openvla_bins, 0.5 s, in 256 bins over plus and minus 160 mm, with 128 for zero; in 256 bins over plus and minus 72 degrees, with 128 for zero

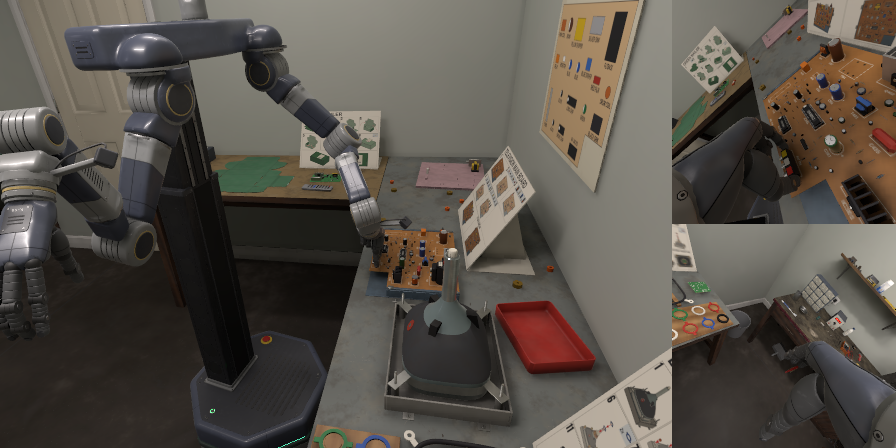R -385 105 553, 6 89 46, 14 45 -88, 96, tips 15 -12 123, 21 106 124, 4 106 125, -13 107 122, -28 104 102. L 125 102 1210, 6 88 46, -21 46 -86, 25, tips 16 -18 125, 18 -73 126, 6 -44 63, -10 -43 56, -22 -41 51. Base. Camera 1443, -6 -89 -46

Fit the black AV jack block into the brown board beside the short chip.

128 128 128 128 128 128 255 128 128 128 128 128 128 128 128 128 128 128 128 128 128 128 128 128 128 128 128 128 94 128 135 128 127 124 128 128 128 133 128 129 130 128 129 130 128 128 128
